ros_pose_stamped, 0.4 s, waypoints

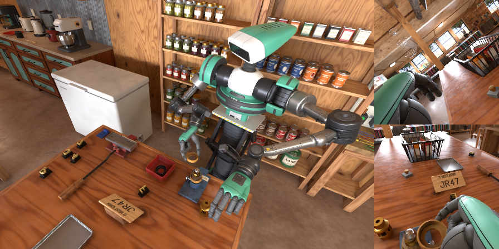R 467 9 156, 25 56 -79, 91 -42 0, 33, tips 16 13 124, 15 78 126, 7 45 63, -10 43 56, -22 42 50. L 656 250 242, 58 3 -81, -81 -4 -58, 46, tips 15 -16 124, 24 -77 125, 6 -77 125, -10 -40 66, -22 -39 59. Base. Camera 944 328 794, -62 -47 -62, -64 77 6
right_pose: {position: {x: 0.4675, y: 0.0086, z: 0.1562}, orientation: {x: -0.796, y: -0.511, z: -0.273, w: 0.178}}
right_gripper: {position: 0.0330}
right_thumb: {thumb_x: 0.0156, thumb_y: 0.0135, thumb_z: 0.1241}
right_index: {index_x: 0.0154, index_y: 0.0780, index_z: 0.1255}
right_middle: {middle_x: 0.0067, middle_y: 0.0450, middle_z: 0.0628}
right_ring: {ring_x: -0.0101, ring_y: 0.0431, ring_z: 0.0558}
right_little: {little_x: -0.0220, little_y: 0.0418, little_z: 0.0504}
left_pose: {position: {x: 0.6563, y: 0.2505, z: 0.2420}, orientation: {x: -0.689, y: 0.658, z: -0.209, w: 0.223}}
left_gripper: {position: 0.0460}
left_thumb: {thumb_x: 0.0151, thumb_y: -0.0161, thumb_z: 0.1243}
left_index: {index_x: 0.0239, index_y: -0.0769, index_z: 0.1251}
left_middle: {middle_x: 0.0059, middle_y: -0.0773, middle_z: 0.1248}
left_ring: {ring_x: -0.0098, ring_y: -0.0403, ring_z: 0.0657}
left_little: {little_x: -0.0215, little_y: -0.0394, little_z: 0.0594}
base: {forward: 0.0000, left: 0.0000, turn_left: 0.000}

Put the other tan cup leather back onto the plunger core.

right_pose: {position: {x: 0.4841, y: 0.0444, z: 0.1549}, orientation: {x: -0.796, y: -0.511, z: -0.273, w: 0.178}}
right_gripper: {position: 0.0177}
right_thumb: {thumb_x: 0.0159, thumb_y: 0.0224, thumb_z: 0.1233}
right_index: {index_x: 0.0161, index_y: 0.0694, index_z: 0.1247}
right_middle: {middle_x: 0.0067, middle_y: 0.0450, middle_z: 0.0627}
right_ring: {ring_x: -0.0102, ring_y: 0.0433, ring_z: 0.0557}
right_little: {little_x: -0.0217, little_y: 0.0418, little_z: 0.0503}
left_pose: {position: {x: 0.6565, y: 0.2508, z: 0.2417}, orientation: {x: -0.689, y: 0.658, z: -0.209, w: 0.223}}
left_gripper: {position: 0.0456}
left_thumb: {thumb_x: 0.0151, thumb_y: -0.0164, thumb_z: 0.1243}
left_index: {index_x: 0.0238, index_y: -0.0768, index_z: 0.1251}
left_ring: {ring_x: -0.0098, ring_y: -0.0403, ring_z: 0.0653}
base: {forward: 0.0000, left: 0.0001, turn_left: 0.000}
